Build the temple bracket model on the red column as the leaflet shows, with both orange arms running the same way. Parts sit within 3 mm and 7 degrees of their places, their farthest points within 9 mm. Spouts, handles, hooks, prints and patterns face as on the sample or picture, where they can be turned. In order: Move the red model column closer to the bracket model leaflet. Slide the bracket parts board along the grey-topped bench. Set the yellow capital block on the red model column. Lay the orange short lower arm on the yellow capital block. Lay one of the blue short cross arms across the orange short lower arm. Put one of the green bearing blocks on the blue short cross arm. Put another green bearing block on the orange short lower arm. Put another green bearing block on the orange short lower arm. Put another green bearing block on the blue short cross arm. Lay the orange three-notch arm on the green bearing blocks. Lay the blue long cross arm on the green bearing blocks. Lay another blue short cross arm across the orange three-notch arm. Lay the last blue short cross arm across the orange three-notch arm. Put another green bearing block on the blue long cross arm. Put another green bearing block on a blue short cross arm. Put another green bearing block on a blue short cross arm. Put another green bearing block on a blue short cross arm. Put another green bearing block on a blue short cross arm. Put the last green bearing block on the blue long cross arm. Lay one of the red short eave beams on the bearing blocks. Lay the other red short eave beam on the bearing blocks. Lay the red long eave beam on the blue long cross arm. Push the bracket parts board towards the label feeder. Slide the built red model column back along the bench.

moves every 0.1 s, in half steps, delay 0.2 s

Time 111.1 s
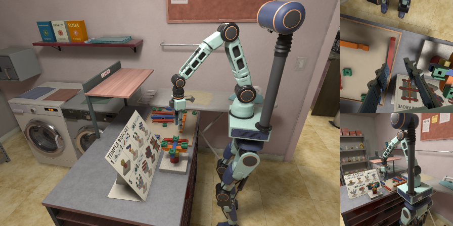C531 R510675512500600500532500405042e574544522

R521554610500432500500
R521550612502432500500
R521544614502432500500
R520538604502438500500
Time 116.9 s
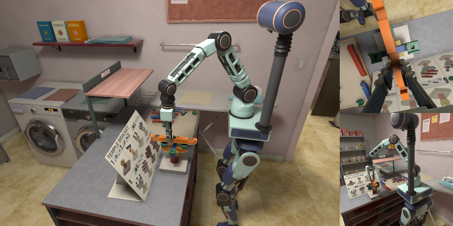C531 R495665468500600501479501402019e561552508

R500520502
R500516500
R500516500
R500516500
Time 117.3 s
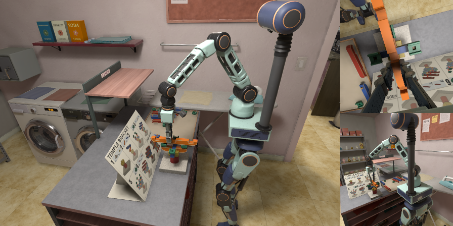C531 R495668468500600501480501402019e560553508

R500520500
R500526500
R500522500500500500500
hold
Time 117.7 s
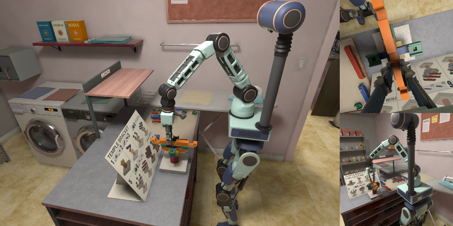C531 R495671468500600500480500402019e558554507

hold
R500510500500500500515
R500502500
R500500500
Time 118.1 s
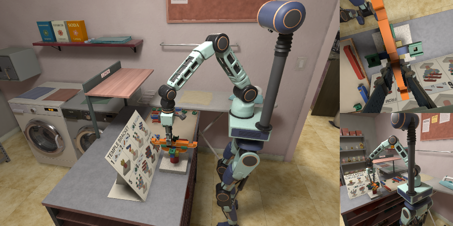C531 R495671468500600500480500402019e558554507

R500496500
R500486500
R500476500
R500464506
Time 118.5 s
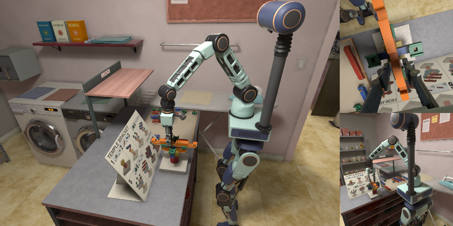C531 R495671468501600500480501402034e558554507

R498456518
R494464542
R490482568
R484502594502498500500
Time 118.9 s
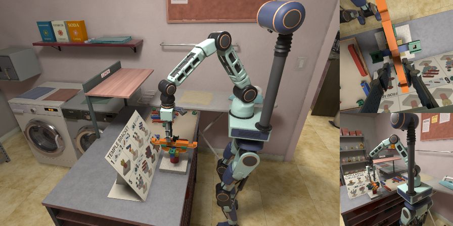C531 R495664470500600500480500402034e562551509

R483518612502496500500
R483530620500496500500
R483538620500494500500
R483542616500494500500
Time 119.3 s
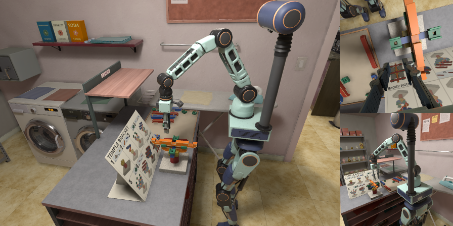C531 R492663489500600501481501402034e564549516

R483544616500496500500
R485544616500496500500
R485546618502494500500e476522554
R483544616502494502500
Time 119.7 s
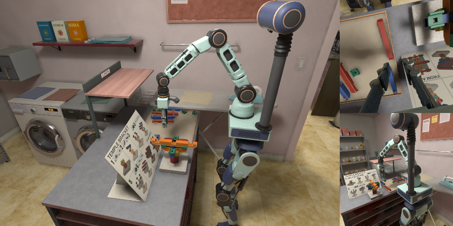C531 R489671511500600500485500401034e560552525

R483542618500496502500
R481540618500496502500
R483540620502494500500
R483536618502494500500
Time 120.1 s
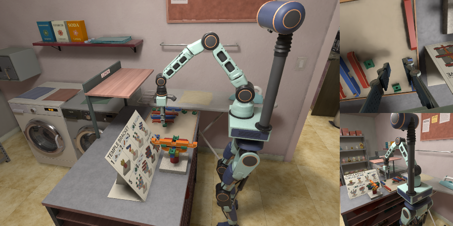C531 R485682540500600500489500401034e555557537

R485534618500496500500
R485530620500496502500
R483526614502496502500
R484520598502496502500
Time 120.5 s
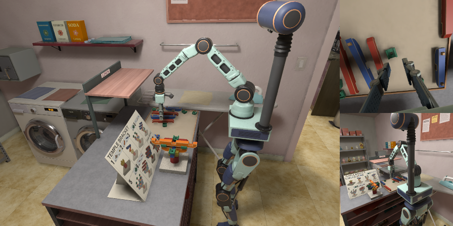C531 R482690566501600499493500400034e549566550

R488516578502496502500
R492510554
R496506532
R498502512
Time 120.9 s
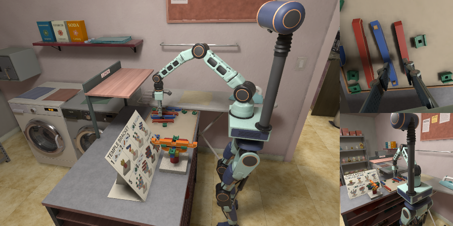C531 R479694586500600499496499400034e547575561

hold
hold
hold
R498508500
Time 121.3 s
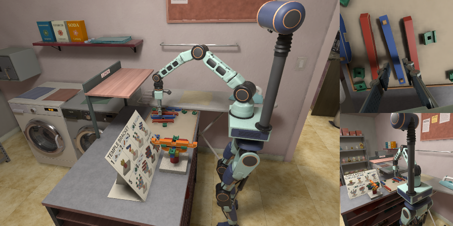C531 R478695592500600500496500400034e547577563

R498516500
R498528500
R500534500
R500532500
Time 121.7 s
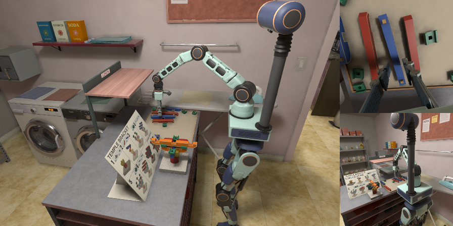C531 R478697592500600500496500400034e546578563

R500524500
R500514500
R500508500
hold
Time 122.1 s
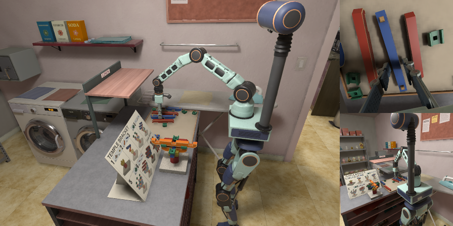C531 R478704592500600500496500400034e544582564

hold
hold
R500500500500498500476
hold
hold
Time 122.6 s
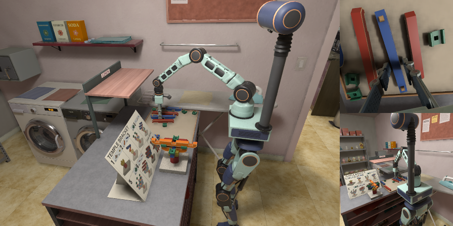C531 R478705592500600500497500400034e544582564

hold
hold
hold
R500494500
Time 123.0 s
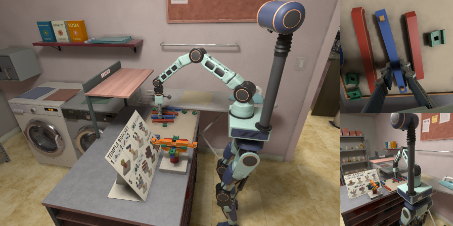C531 R478705592500600500497500400020e544582564

R500482500
R502462492
R506440476500498500500
R510426448500492498500
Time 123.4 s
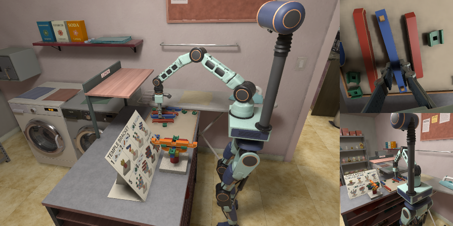C531 R478702592500600500497500400019e544581564

R514424416500484498500
R517428394500476498500
R519438388500468498500
R519448388498462498500
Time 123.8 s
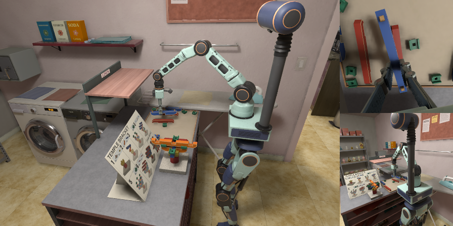C531 R480689581500600501503501400019e550570557

R519454386498462498500
R521456384500462498500
R521458382500462498500e530468464
R521462384498462498500
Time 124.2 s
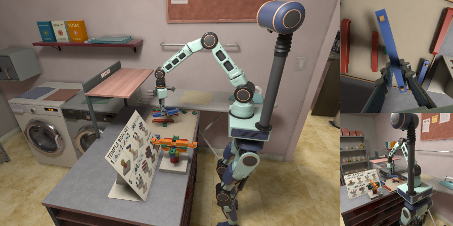C531 R484675554500600501532501405019e557558546

R521464386498462498500
R519466382498462500500
R519470382500462500500
R521472382500462498500
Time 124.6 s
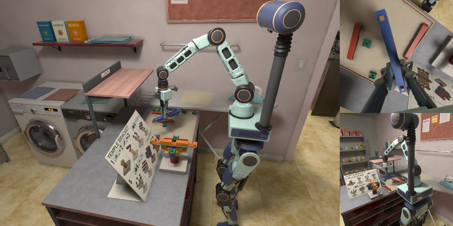C531 R488668531500600501555500417019e563551538

R521476380500462498500
R519478378498462500500
R519484378498462500500
R521490378498462500500
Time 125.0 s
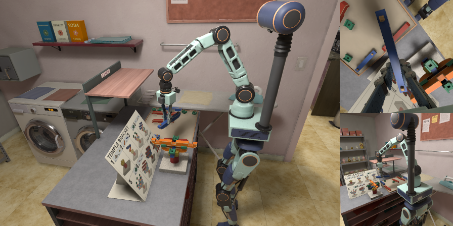C531 R493661502500600501579500439019e565549529

R521498380500462498500
R519504386500464500500
R516512402498470500500
R512512426498478500500
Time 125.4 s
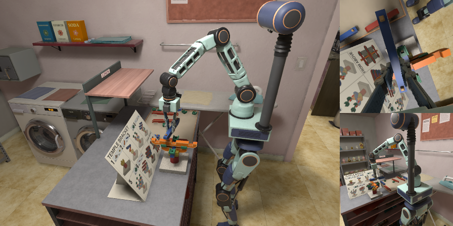C531 R498660476501600501593500464019e563550522

R508510454498486500500
R504506474498492500500
hold
hold
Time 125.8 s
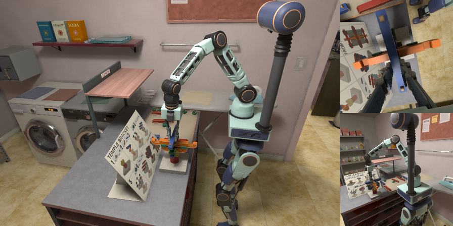C531 R500662461500600501598500478019e558553516

hold
hold
R500506500
R500510500
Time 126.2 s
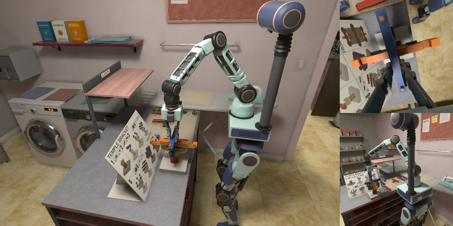C531 R500662461500600500598500479019e557554515

R500516500
R502518500
R500520500
R500522500
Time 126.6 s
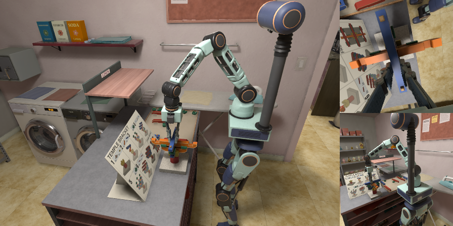C531 R500665461501600500598500479019e556554515

R500526500
R502528500
R500532500
R500532500
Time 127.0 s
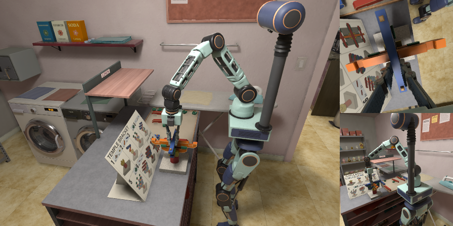C531 R500669461500600501598500479019e555556514

R500528500
R500524502500498500500
hold
hold
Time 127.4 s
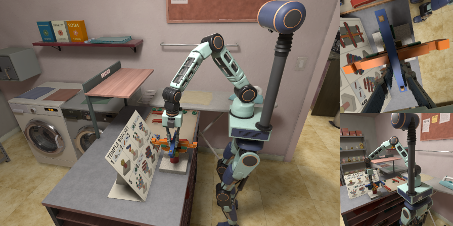C531 R500671461500600500598500479019e553556514

R500512502498500500511
R500504502496500500500
R500494500
R502488500498500500500
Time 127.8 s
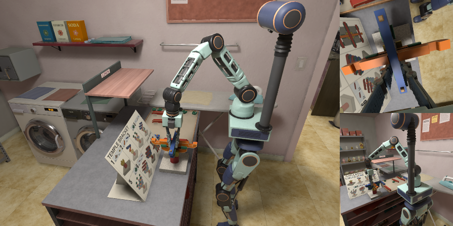C531 R500672461500600499598500479026e554556514

R500484500
R498474502
R500454510
R500438520500502500500
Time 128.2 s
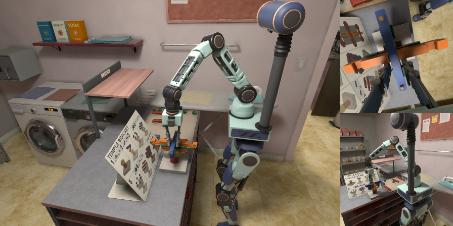C531 R500669461500600498598500479030e555555516

R500442548500506500500
R500458580500510500500
R499484608500518500500
R499504626502526498500
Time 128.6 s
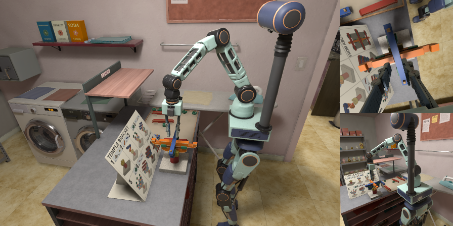C531 R500658468499600498597500476030e562550519

R499520632502532498500
R499530630500536498500
R499538632500538498500e508500538
R497542630502538498500e500504540
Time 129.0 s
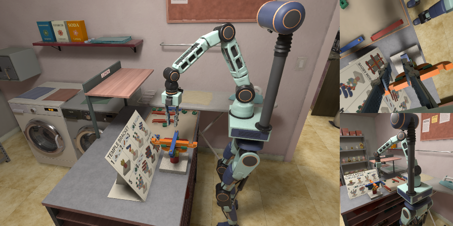C531 R500658492499600498592500460030e570546526

R497544624502538500500
R499546626502540500500
R501544624502538500500
R499546626502538500500
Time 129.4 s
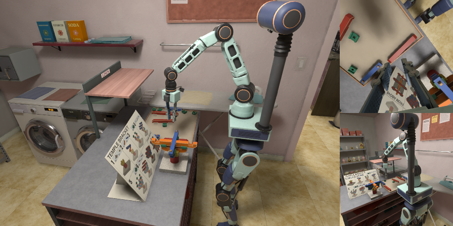C531 R500668523500600498574499433030e571547535

R497544626502538500500
R497542626502538500500
R499540628502538500500
R499538626502538500500
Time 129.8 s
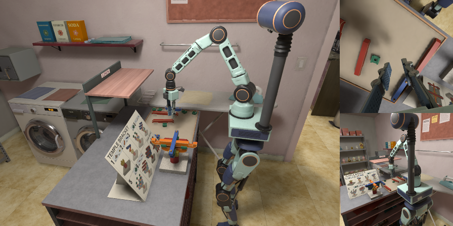C531 R500678551500600498552499414030e568550544

R497538628502538500500
R497536628502538500500
R499534630502540500500
R499530628502538500500
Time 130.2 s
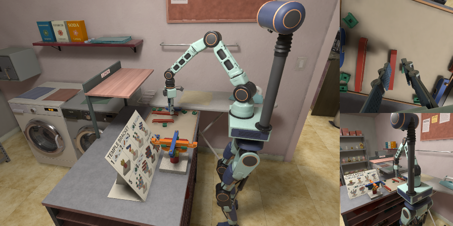C531 R499686579500600499525499403030e563558555

R499528628502538500500
R499524626502538502500
R499520614502532502500
R498514592502526502500
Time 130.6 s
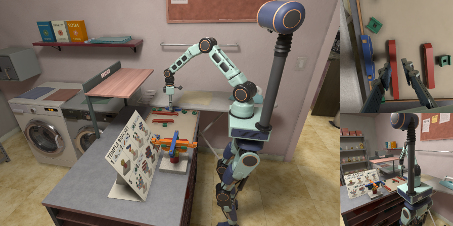C531 R499692603501600499500499400030e559568567

R498508562502518500500
R500504536502512500500
R498502516
hold
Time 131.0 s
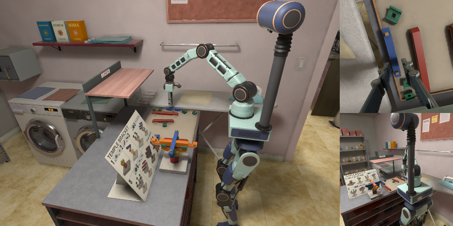C531 R499696624500600499478500402030e557578576

hold
hold
R502508498500500500504
R502516496
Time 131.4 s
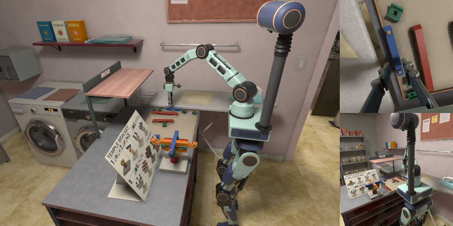C531 R499696626500600500477500403030e556580577

R500528496
R500534498
R500532500
R500524500
